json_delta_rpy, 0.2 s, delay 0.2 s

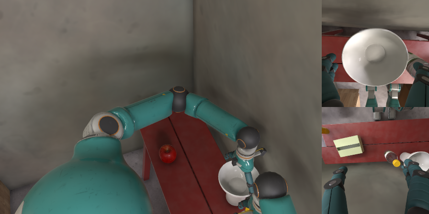R 439 -148 836, 0 0 -100, 0 100 0, 126, tips 0 -75 146, 12 74 147, -12 74 147. L 526 93 665, -2 -1 -100, 0 -100 1, 126, tips 0 92 134, 12 -90 136, -12 -90 136. Camera 142 -443 1800, 15 64 -75, 95 -31 -8

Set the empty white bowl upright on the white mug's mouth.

{"left": {"position": {"x": -1.4, "y": 3.5, "z": 36.1}}}
